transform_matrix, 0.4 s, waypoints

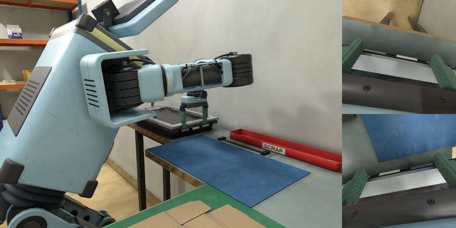R 490 -76 65, -1 -4 -100, -100 7 1, 110. L 526 402 64, 1 4 -100, 100 -7 0, 110. Base. Camera -221 -806 332, 61 77 -22, 78 -62 -2
right matrix: -0.069 -0.998 -0.012 0.490 -0.997 0.070 -0.044 -0.076 0.045 0.009 -0.999 0.065; gripper: 0.110
left matrix: 0.069 0.998 0.006 0.526 0.997 -0.069 0.039 0.402 0.039 0.003 -0.999 0.064; gripper: 0.110
base: 0.000 0.000 0.000

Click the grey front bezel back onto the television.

right matrix: -0.062 -0.998 -0.004 0.490 -0.998 0.062 -0.006 -0.062 0.007 0.004 -1.000 0.055
left matrix: 0.070 0.998 0.005 0.527 0.998 -0.070 0.005 0.389 0.005 0.005 -1.000 0.053
